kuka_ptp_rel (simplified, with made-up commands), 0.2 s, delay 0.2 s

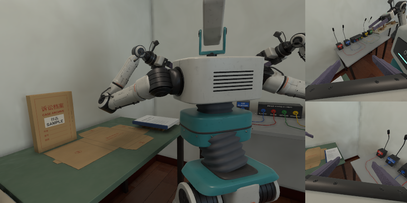R joints 121 135 -45 142 -49 83 14, 233 -361 412, 87 20 -46, 17 -98 -11, 128. L joints 61 39 -17 130 -76 81 1, 345 38 404, 16 -88 -44, -99 -17 -3, 128. Torso joints 327. Base. Camera -575 436 407, 95 -25 -17, -26 -96 -3

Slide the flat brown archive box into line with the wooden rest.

R: PTP_REL {A1 -0.17, A2 -0.17, A3 -0.05, A4 0.02, A5 -0.17, A6 -0.21, A7 0.12}
SET_base({forward 33.4, left 1.6, turn_left 5.40})
